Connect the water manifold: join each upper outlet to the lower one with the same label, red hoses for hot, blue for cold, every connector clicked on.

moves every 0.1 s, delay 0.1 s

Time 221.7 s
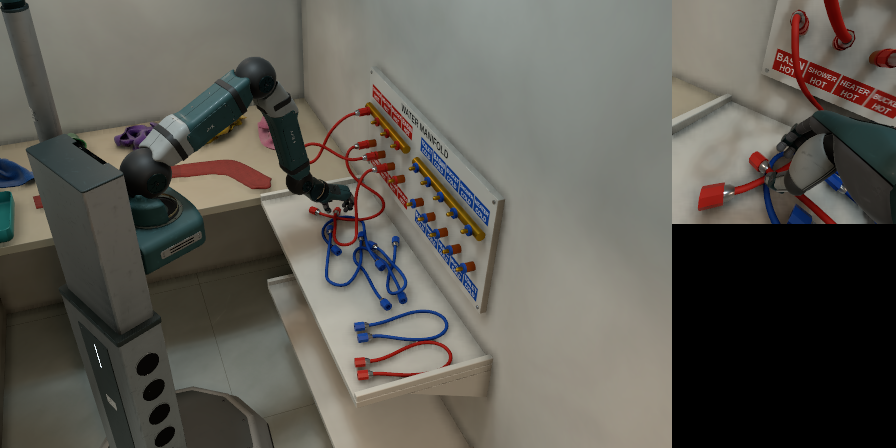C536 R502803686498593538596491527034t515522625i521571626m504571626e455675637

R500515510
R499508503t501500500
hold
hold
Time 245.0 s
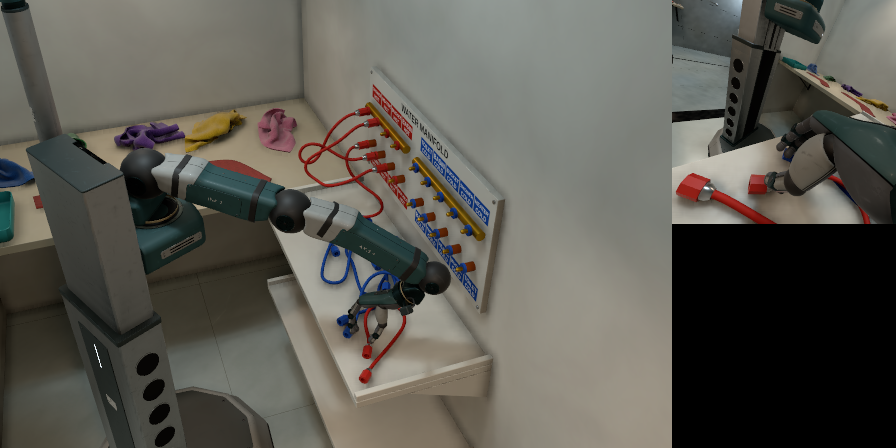C536 R519802553473593476419491557035t515522624i521571626m504572626e477723570

R500500500484514490500t500503500i500498500m500498500
R499499500480519486500t501509498i499494499m500497499
R499499500480523484500t500499500i500501500m501500500
R500499499481525484500i500501500
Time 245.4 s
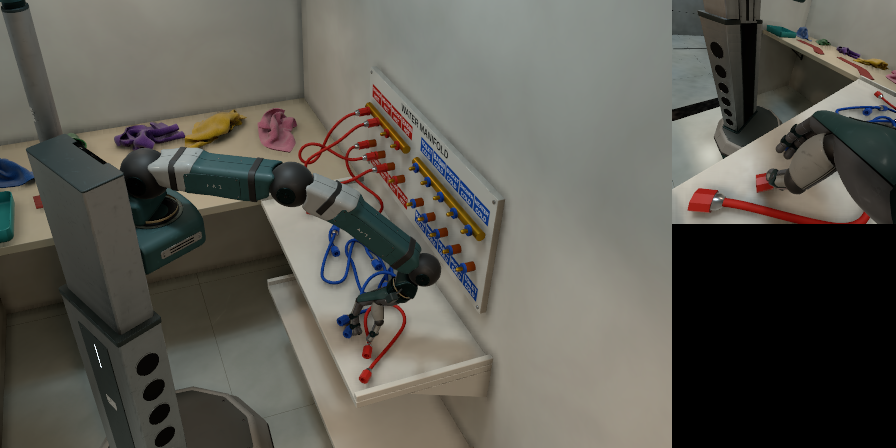C536 R519802553480589460434518573025t516528623i521567625m504569625e478706570

R500499498482527483500
R501499497484528482500
R501499497486529482500m499500500
R501500497488530482500
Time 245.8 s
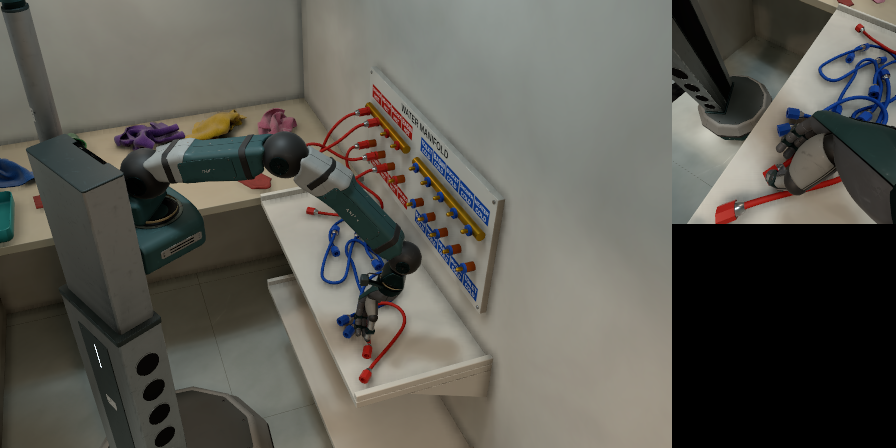C536 R519801552482582445474550583029t515525624i521569625m505569625e476688571

R501500497490530481500
R501499496492531481500
R501498496494531481500
R501499497496531480500
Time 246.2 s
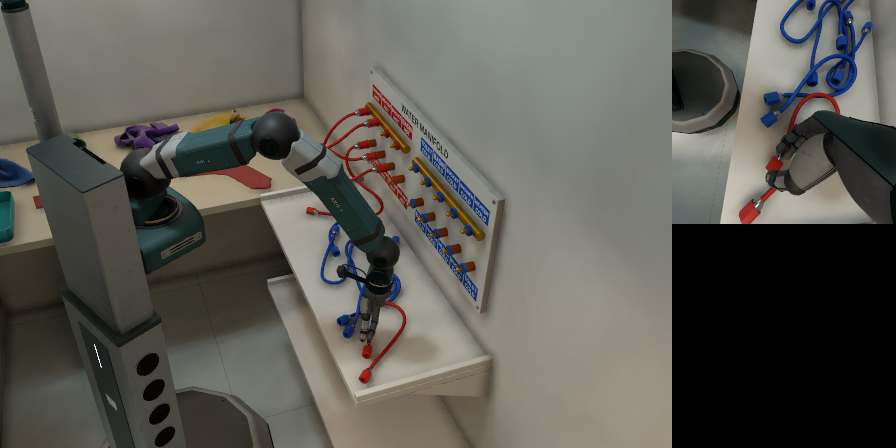C536 R520801551478580444526560575029t515525624i521569625m504569625e471676571

R501499497498530479500
R501498497500530479500
R501498497502530479500
R500499497504530479500
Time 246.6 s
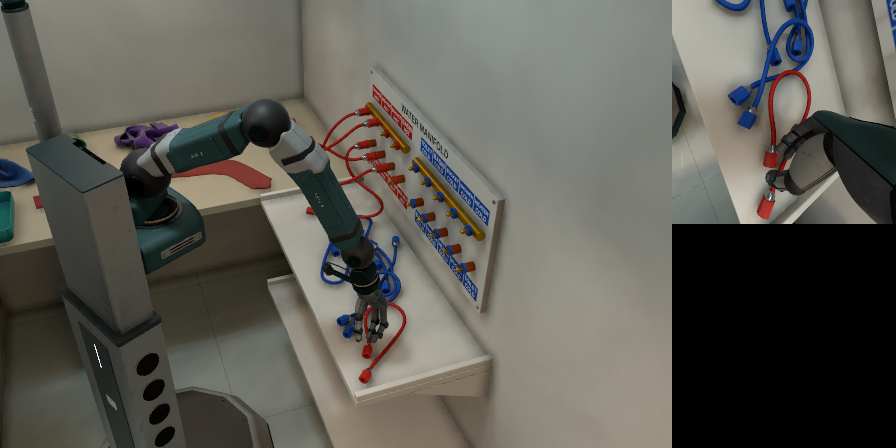C536 R520801550480586454576543549029t515525624i521569625m504569625e466667569

R500498497506529478500
R500498497507527478500
R499498496508525478500
R499499496507521481500
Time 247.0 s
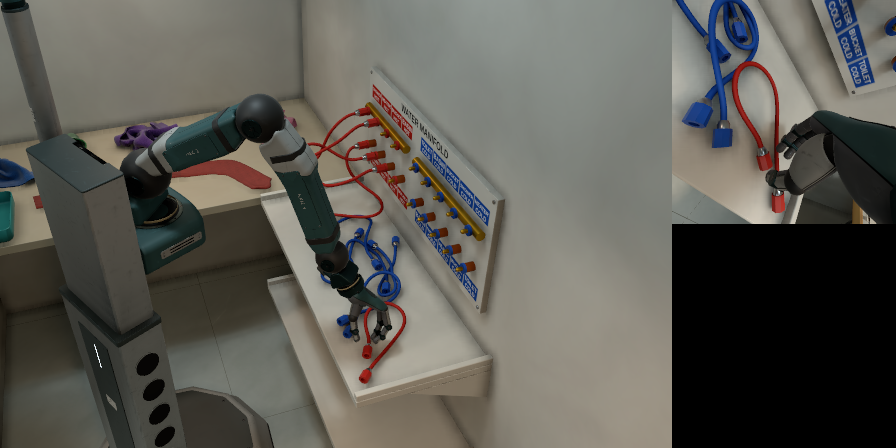C536 R520800549491594467597516520029t515525624i521569625m504569625e464664568

R499500497506515486500
R500500499504509491500
R500500500
hold
